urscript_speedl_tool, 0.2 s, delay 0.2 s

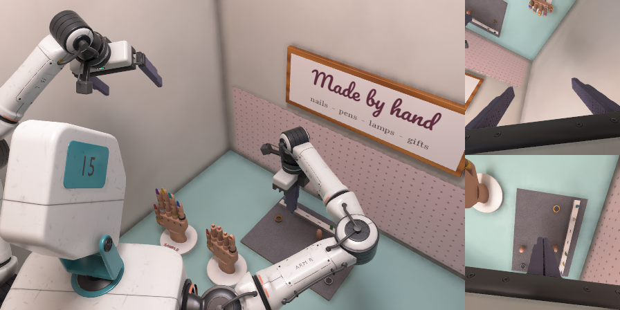R 119 957 800, 1 100 1, 65 -1 76, 1. L -280 551 862, 15 82 55, -99 15 4, 128. Base. Camera 1930, -4 68 73, 100 6 0

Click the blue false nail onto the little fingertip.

speedl(in_tool([0.059, -0.221, -0.120, -0.01, 0.01, 0.02]), a=5) # right
rq_move(255) # right
speedl(in_tool([0.000, 0.000, 0.000, 0.00, 0.00, 0.00]), a=5) # left
rq_move(0) # left
set_base([0.000, 0.000, 0.00])
